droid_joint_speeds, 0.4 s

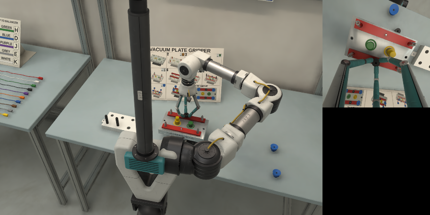R joints 100 37 -89 102 -84 94 171, 488 -72 114, 0 1 -100, 28 96 1, 18, tips 0 -16 199, 13 8 199, -13 8 199. Torso joints 306. Base. Camera -662 -225 1246, 71 17 -68, 22 -98 -2

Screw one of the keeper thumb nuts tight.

[-0.01, 0.00, 0.01, 0.00, -0.01, 0.01, -0.31, 0.88, 0.000, -0.060, 0.019, 0.069, 0.040, 0.030, -0.061, 0.054, 0.033, 0.000, 0.000, 0.000, 0.000]
